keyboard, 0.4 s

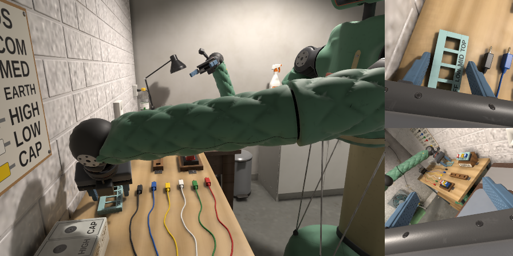R 44 20 1240, -43 23 -87, -79 38 49, 110. L -209 300 539, -14 81 57, 97 0 25, 63. Base. Camera 320, -1 25 97, 100 2 0

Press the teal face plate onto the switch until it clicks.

L> f3
